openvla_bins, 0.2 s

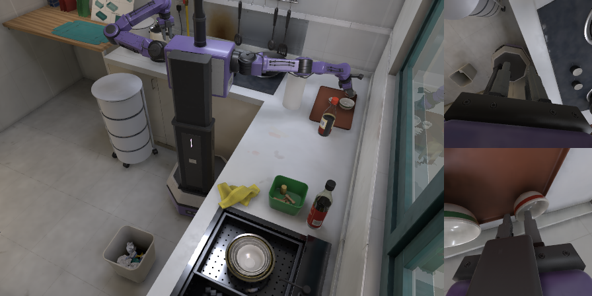R 813 -347 1875, 54 51 67, 16 -84 51, 25. L -340 -690 1855, -1 71 71, 87 -35 36, 30. Base. Camera 1899, 2 -71 -70

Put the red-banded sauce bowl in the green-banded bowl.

131 131 133 128 128 128 66 128 128 128 128 128 128 81 128 128 128
